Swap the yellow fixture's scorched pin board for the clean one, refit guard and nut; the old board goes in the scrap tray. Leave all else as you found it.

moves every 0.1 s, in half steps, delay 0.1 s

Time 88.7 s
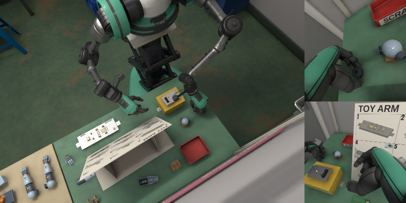C566 R476726343556577531549500413026t515518624i515575625m506543574r490540566l479539560e397723415 L547759349501600500424500565026t515476624i524435625m506436625r490457556l478458551e583689426

Lt500507500i500491500m500490500r500501504l500500503
Lt500504500l500501504
Lr500501507l501503504
Ll501502505
Lr500501505
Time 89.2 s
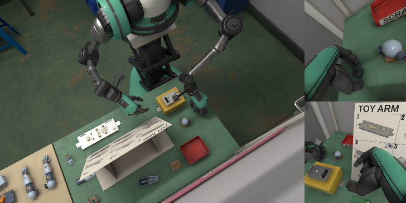C566 R476726343556577531549500413026t515518624i515575625m506543574r490540566l479539560e397723415 L547759349501600500424500565042t514482624i524425625m506425625r490459561l478460555e583689426

Lr500500502
Lr500500502l500500502
Lr500500501
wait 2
L500490500
L498478501t501502500i499497500m500497500e506484498
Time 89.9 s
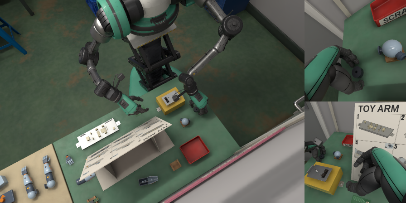C566 R476726343556577531549500413026t515518624i515575625m506543574r490540566l479539560e397723415 L547759349501600500424500565042t514482624i524425625m506425625r490460566l478461560e583689426

L497458503501504502500t501508500i499492500m500492500
L491440505504510502500t500513500i500487500m500487500
L473426512505518503500
L451422520505524503500t500506500e512464498
L431432527505524503500e499468490
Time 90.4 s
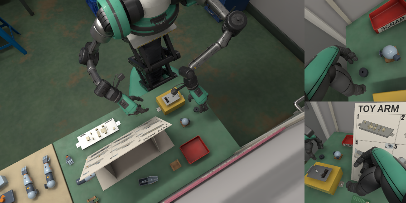C566 R476726343556577531549500413026t515518624i515575625m506543574r490540566l479539560e397723415 L543745351499600502431497572066t515494625i524413625m506412626r490460566l478461560e586684427

L418446533503522503500e487478482
L406466535500520500500
L405482533497518500500
L415498527496514498500
L433512520495510497500
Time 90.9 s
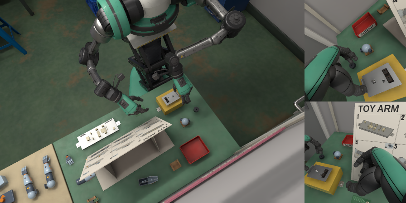C566 R476726343556577531549500413026t515518624i515575625m506543574r490540566l479539560e397723415 L520735359499600502445497584068t515495625i524412625m506411625r490460566l478461560e582679422

L456518513495508497500
L477518507496506498500
L491510502
hold
hold
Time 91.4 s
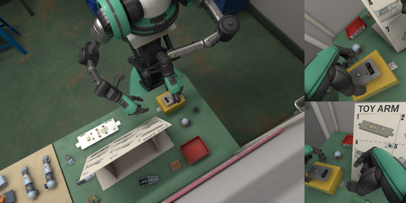C566 R476726343556577531549500413026t515518624i515575625m506543574r490540566l479539560e397723415 L512738361501600499450501586068t515495625i524412625m506411625r490460566l478461560e576682418

L500506500
L500512497t500495500i500502500m500502500r500500499l500500499
L500518497t500499500i500501500m500501500r500501500l501500500e496502498
L499522498t500495500i500503500m500503500r500500499l501500499e496502498
L499520498t500502500i499500500m501500500r500500501l501500500
L500514500i500499500
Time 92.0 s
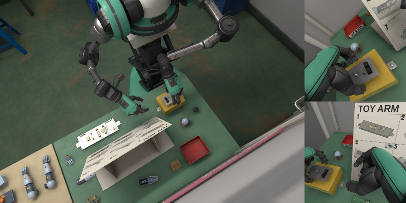C566 R476726343556577531549500413026t515518624i515575625m506543574r490540566l479539560e397723415 L512742360501600499450501586064t515492625i524413625m506413625r490460566l479461559e576682418

L500506500i500499500m500499500
Lt500501500
hold
Lt500498500i500503500m500503500
Lt500496500i500505500m500505500
Li500505500m500505500
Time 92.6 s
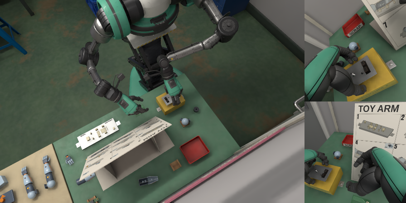C566 R476726343556577531549500413026t515518624i515575625m506543574r490540566l479539560e397723415 L512744360501600499450501586064t515493625i524414625m506414626r490460567l479461559e575683418

Lt500496500i500505500m500505500
Lt500496500i500505500m500505500
Lt500496500i500505500m500505500
Lt500501500i500501500m500505500
Lt500496500i500501500m500502500r500500499
Lt500490499i500503500m500503499r500500497l500500498
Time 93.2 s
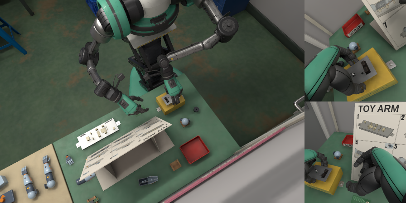C566 R476726343556577531549500413026t515518624i515575625m506543574r490540566l479539560e397723415 L512744360501600499450501586054t515490625i524421626m506422626r490460566l479461559e575683418

Lt501484498i499506499m500505498
Li499507499m500506498r500500497l500500497
Lt501485498i499509499m500509498r500500497
Lr500500497l501500498
Lr500500497l501499498
Lr500500497l501499498
L500498500
L500490500r500499497l500500498
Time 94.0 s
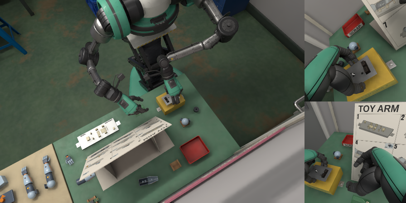C566 R476726343556577531549500413026t515518624i515575625m506543574r490540566l479539560e397723415 L512744360501600499450501586051t515488624i524422625m507422625r491460560l479460554e575683418

L500482500
L500474500
L500468500r499499499l500499499
L501466502500498500500
L503470500498498501500
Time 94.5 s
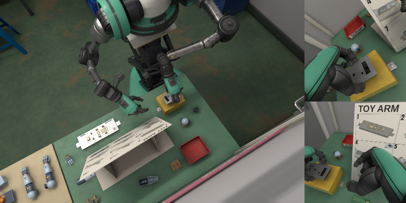C566 R476726343556577531549500413026t515518624i515575625m506543574r490540566l479539560e397723415 L512739360501600499450501586051t515488624i524422625m507422625r490459557l479460552e576682418

L507478502496500508500r500499499l500499499
R501500502 L515486506492502515500
R508500504 L533496511488502523500e563504549
R518502509 L554502517486500530500e582508575
R533506517500498500500 L573506522483500533500e592512603
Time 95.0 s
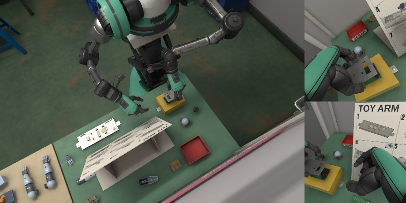C566 R476726343556577532549500413026t515518624i515575625m506543574r490540566l479539560e398723415 L515734361491599493449501586051t515488624i524422625m507422625r490458556l478458551e583681423

R549512524 L584510526481502534500e592512624
R565516531 L584512526481502534500e578510633
R572518536 L577514524483502533500e559508628
R568518534 L558510516485500529500e538504604
R554518527 L536506512487500524500
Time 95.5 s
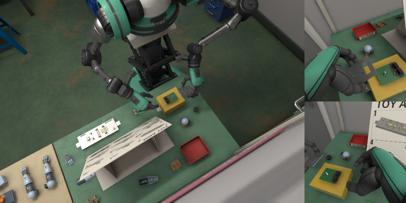C566 R490729350555577532550500414026t515518624i515575625m506543574r490540566l479539560e401726415 L534736366463590478450500587051t515488624i524422625m507422625r490458556l478458551e604684454

R535516517 L518502506491500518500
R519514510502500499500 L508502504495500512500
R508508504
hold
hold
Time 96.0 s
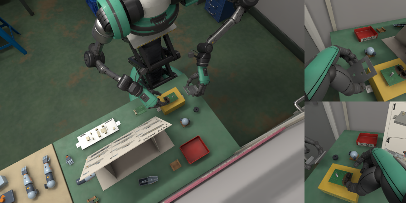C566 R499733354556576532550500413026t515518624i515575625m506543574r490540566l479539560e404728416 L539737368450582471450500587051t515488624i524422625m507422625r490458556l478458551e607685466

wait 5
R501506502
R505514503 L500500500
R514526507
R518534509498500501500
R516532510
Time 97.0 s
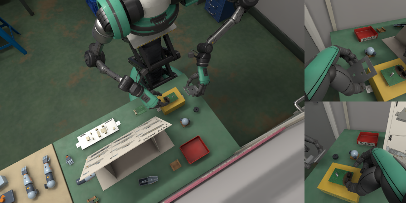C566 R500736355556576532550500413026t515518624i515575625m506543574r490540566l479539560e405728417 L539737368450582471450500587051t515488624i524422625m507422625r490458556l478458551e607685466

R512528508
R510520505
R507516505
R505508503
hold
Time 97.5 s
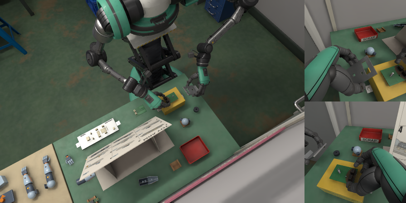C566 R503743356555577532550500414026t515518624i515575625m506543574r490540566l479539560e406729419 L539737368450582471450500587051t515488624i524422625m507422625r490458556l478458551e607685466

hold
Rt500503500i500498500
Rt500505500i500495500
Rt500505500
Rt500504500i500495500
Rt500504500i500495500
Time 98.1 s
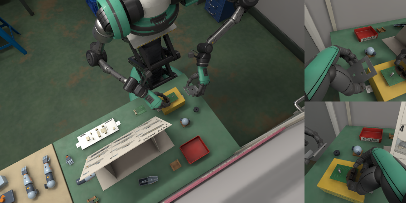C566 R503743357556577532550500413020t515522624i515572625m506543574r490540566l479539560e406729419 L539737368450582471450500587051t515488624i524422625m507422625r490458556l478458551e607685466

Ri500495500
Rt499500500i500499500
Rt500509498i501490498m500500498r500500498l500500499
Rt501519495i502481494m500500497r500500497l501500497
Rt502526492i503475491m500500497
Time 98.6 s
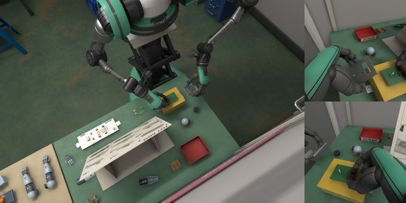C566 R503743357555577532550500413017t515524624i515569626m506543573r490540565l478539559e406729419 L539737368450582471450500587051t515488624i524422625m507422625r490458556l478458551e607685466

Rm500500497r500500497l501501497
Ri504475491m500500497r500500497l501500497
Rm500500497
Rm500500497r500500497l500500498
hold
Rm500500497r500501497l500500498
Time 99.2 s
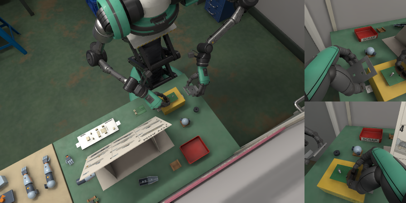C566 R503743357556577532550500413017t515524625i514569625m506544568r490540560l479540554e406729419 L539737368450582471450500587051t515488624i524422625m507422625r490458556l478458551e607685466

R499496498500498500500
R499488498500496500500m500500497r500501498l500501498
R502478499
R502472499
R501470502m500501499r500501499l500501499
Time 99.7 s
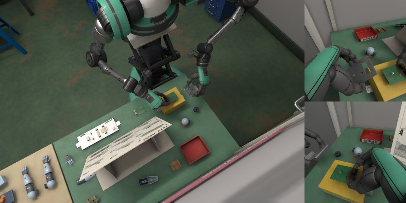C566 R504740356555577533552500414017t515524625i514569625m506544564r490541557l478541552e406729418 L539737368450582471450500587051t515488624i524422625m507422625r490458556l478458551e607685466

R501468502
R501468502
R502470499m500501499r499501499
R503480497501508502500
R506488498501516504500
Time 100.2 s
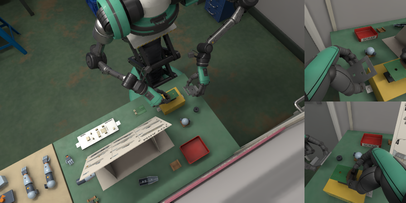C566 R504733356555577532551500414018t515524625i514569625m506545563r490542556l478542551e407729414 L539737368450582471450500587051t515488624i524422625m507422625r490458556l478458551e607685466

R512492495500524506500
R515494490498530507500
R520494483499536508500
R523496478499538508500
R528500474498538507500
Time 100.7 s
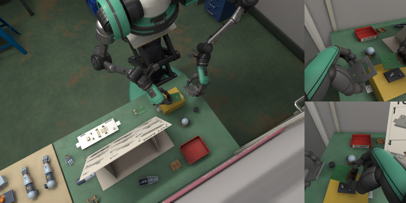C566 R508731353557580517527502404018t515524625i514569625m506545562r490542556l478542551e413732414 L539737368450582471450500587051t515488624i524422625m507422625r490458556l478458551e607685466

R531502469498538507500
R533504462499538508500
R536508459499538508500
R538512455498538507500e560502463
R541512450498538507500e554494449
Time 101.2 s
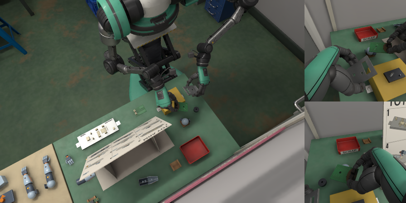C566 R516733342554584497492502400018t515524625i514569625m506545562r490542556l478542551e430736411 L539737368450582471450500587051t515488624i524422625m507422625r490458556l478458551e607685466

R540514442498538507500e551488439
R542516441500538506500e551480433
R541518440500538506500e550474429
R541518437498538504500e554466431
R540520435500538503500e557460434
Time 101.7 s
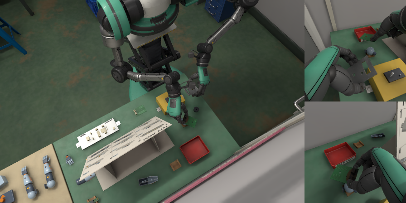C566 R527737326545587479458500409018t515524625i514569625m506545562r490542556l478542551e444732395 L539737368450582471450500587051t515488624i524422625m507422625r490458556l478458551e607685466

R537520432500540503500e561454436
R531520432503540503500e567452446
R527522433503538503500e575454465
R521520438501538502500e577454480
R513518444503538500500
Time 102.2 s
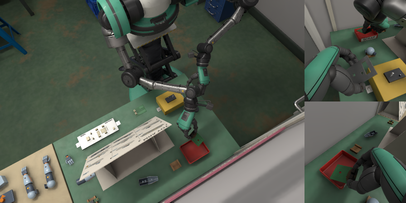C566 R536743308533588466429499429018t515524625i514569625m506545562r490542556l478542551e461721381 L539737368450582471450500587051t515488624i524422625m507422625r490458556l478458551e607685466

R503514453503534500500
R494512465503528500500e540460485
R490508479503518500500e520470483 Lt500484498i501508499m499508498r500499499
R491504489503512500500e507482486
hold
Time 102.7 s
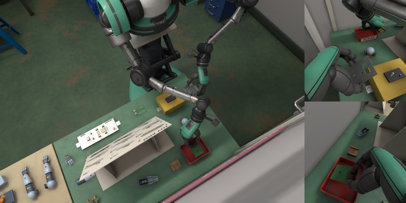C566 R535746299523589461414500449018t515524625i514569625m506545562r490542556l478542551e475710377 L539737368450582471450500587051t515488624i524422625m506422625r490457556l478458551e607685466

R499500498
hold
hold
R498508504
R500520506
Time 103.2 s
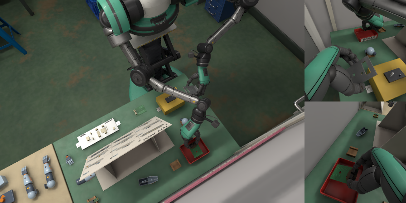C566 R535747298522589461413500450018t515524625i514569625m506545562r490542556l478542551e475709376 L539737368450582471450500587051t514488624i525422625m506422625r490457556l478458551e607685466

R498534504499500498500
R500542503
R500542503 Lt502484499i498507499
R500532503e500498500
R498524501e498494494
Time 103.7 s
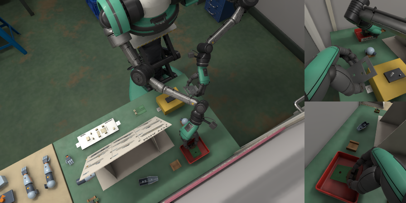C566 R535756299523589461413500450018t515524625i514569625m506545562r490542556l478542551e475711378 L539737368450582471450500587051t515488624i524422625m506422625r490457556l478458551e607685466

R499516498t502525492i504476492r500501500e499494493
R500510500t501519495i503483495m500499503r500500502l500499501
Rt500505498i501496498m500498507r500498506l500499503
Rt500496500i501505500m500499507r500498508l501497506
R498500501t500494500i500507500m500499508r500498507l501498507 L500498500
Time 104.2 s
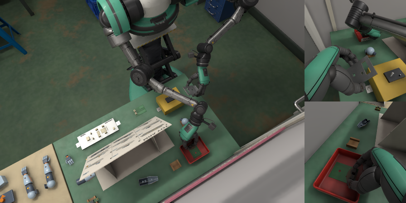C566 R535759299523589461413500450018t515524624i515569625m506544567r490541560l478541553e475710377 L539737368450582471450500587051t515488625i524422625m506422625r490457556l478458551e607685466

Rt500493500i500507500m500500505l501499505
Rt500496500i500503500m500500504r500500502
Rt500499500r500500501l500500501
Rm500501502r500500501
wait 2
R500490500
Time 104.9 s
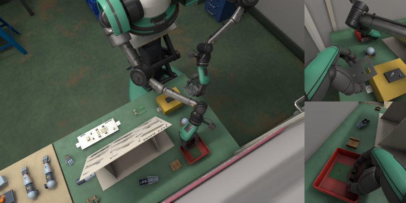C566 R535759299523589461413500450027t515518624i515576625m506544575r490540566l478539559e475710377 L539737368450582471450500587051t515488625i524422625m506422625r490457556l478458551e607685466

R500476500
R501458504500498500500
R505446512500494500500m500499499
R511448532504482499500
R517456551509472498500
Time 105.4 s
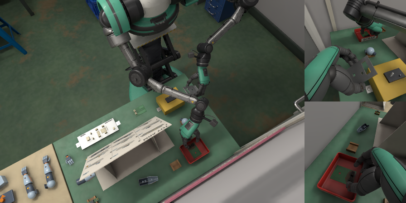C566 R536750301524589462415501447027t515518624i515576625m506544575r490540566l478539559e473710376 L539737368450582471450500587051t515488625i524422625m506422625r490457556l478458551e607685466

R512462563510466497500
R503464566509464495500e444530502
R490468566508462494500
R477472566509462492500
R465476564509464492500 Lt501484498i500508499m500507499
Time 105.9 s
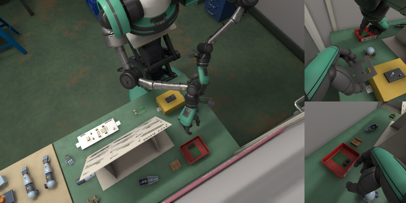C566 R537740318538590479436509424026t515518624i515575625m506543574r490540566l478539559e460718377 L539737368450582471450500587051t515488625i524422625m506422625r490457556l478458551e607685466

R456480563508464491500
R445484562506462492500e402520514
R432488560505462490500e391514519
R421492556505464488500e377506528
R415496554505464488500
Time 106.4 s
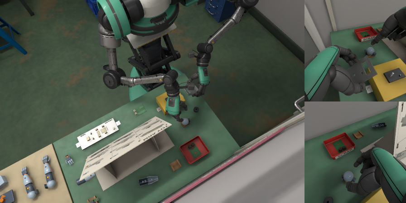C566 R523736335549587498465517408026t515518624i515575625m506543574r490540566l478539559e437724381 L539737368450582471450500587051t515488625i524422625m506422626r490457556l478458551e607685466

R407500547504464489500
R401504544501464489500
R400508537498466488500
R402510530498470488500
R407512523498470488500e395436586
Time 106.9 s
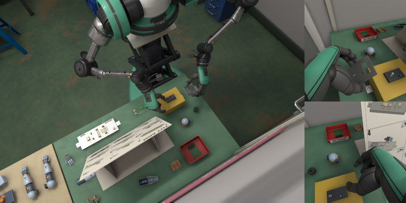C566 R498736347555582515498519402026t515518624i515575625m506543574r490540566l478539559e399717394 L539737368450582471450500587051t515488625i524422625m506422626r490457556l478458551e607685466

R410514518497470490500e425454600
R404520510495472491500e440454600
R396524501492470491500e453450590
R394530490489468491500
R398532479487468490500
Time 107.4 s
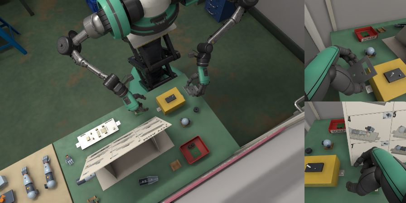C566 R473741350557578527527514405026t515518624i515575625m506543574r490540566l478539559e378702417 L539737368450582471450500587051t515488625i524422625m506422626r490457556l478458551e607685466

R415532470487472490500
R435530466487476490500
R457524471489480493500
R476514478492486496500
R490506488494492500500
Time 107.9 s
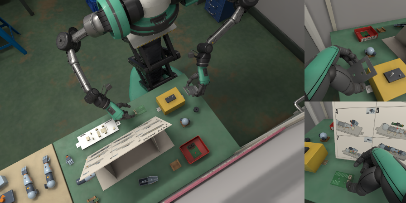C566 R455748343556576532548501412026t515518624i515575625m506543574r490540566l478539559e377701423 L539737368450582471450500587051t515488625i524422625m506422626r490457556l478458551e607685466

R496502495
hold
hold
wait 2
R504508505
R506516508
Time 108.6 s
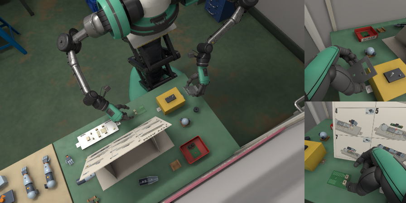C566 R455749342555577532550500413026t515518624i515575625m506543574r490540566l478539559e378702421 L539737368450582471450500587051t515488625i524422625m506422626r490457556l478458551e607685466

R512528514
R517536517
R517534514
R513528510
R509522508500500500500
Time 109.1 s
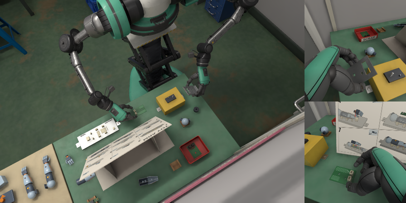C566 R458757345556577532550500413026t515518624i515575625m506543574r490540566l478539559e379704422 L539737368450582471450500587051t515488625i524422625m506422626r490457556l478458551e607685466

R507518505
R505510503
hold
hold
Rt500503500i500498500
Rt500505500i500496500
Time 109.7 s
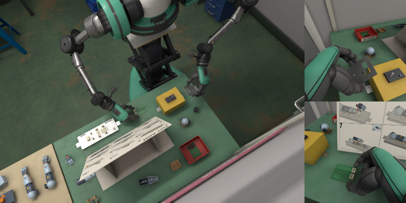C566 R460760346556577532550500413026t515518624i515575625m506543574r490540566l478539559e380705422 L539737368450582471450500587051t515488625i524422625m506422626r490457556l478458551e607685466

Rt500505500i500496500
Rt500505500i500496500
Rt500504500i500496500
Rt500504500i500496500
Rt500504500i500496500 Li498508499m500507499
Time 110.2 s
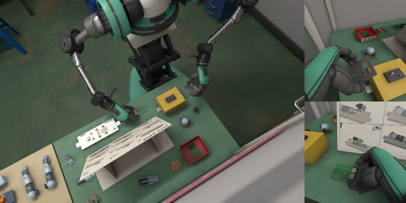C566 R460760346556577532550500413017t515524625i515570625m506543574r490540566l478539559e380705422 L539737368450582471450500587051t515488625i524422625m506422626r490457556l478458551e607685466

Rt500504499i500497499
Rt501509498i501491498m500500498r500501498l501501498
Rt501514496i502486496m500500497r500500497
Rm500500497l501501497
Rm500500497r500500497
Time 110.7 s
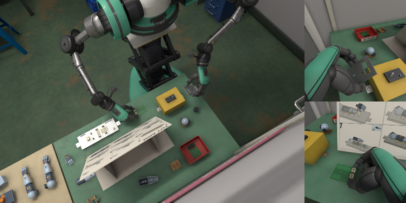C566 R460760346556577532550500413017t515525625i516570625m506543572r490540564l479540558e380705422 L539737368450582471450500587051t515488625i523422625m506422626r490457556l478458551e607685466

Rm500500497r500500497l501500498
Rm500500497l500500498
Rm500500497r500500497l500500498
R500498500
R500490500m500500497r500501497l500501498
R500480500e492488496
R505466503502500499500
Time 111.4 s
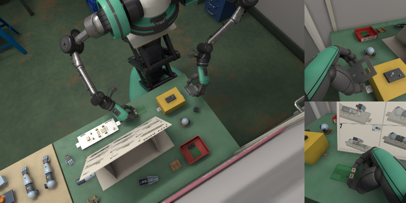C566 R460759346556577532550500413017t515525624i516570625m507543566r490540559l479540554e380705423 L539737368450582471450500587051t515488625i523422625m506422626r490457556l478458551e607685466

R516454507502500496500m500501498r500501498l500501498
R533440511502500496500
R548434514502502496500
R565436516502502496500m500501499r500501499
R577442516502500496500
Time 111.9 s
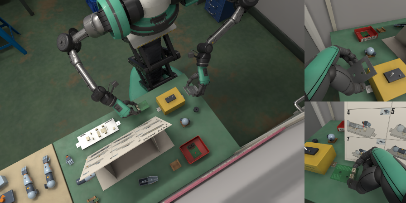C566 R466746348558575532549500413017t515525624i516570625m507544563r490542556l478542551e378701421 L539737368450582471450500587051t515488625i523422625m506422626r490457556l478458551e607685466

R585450517
R588460517
R592472519
R592482519498500501500
R584496518498500504500
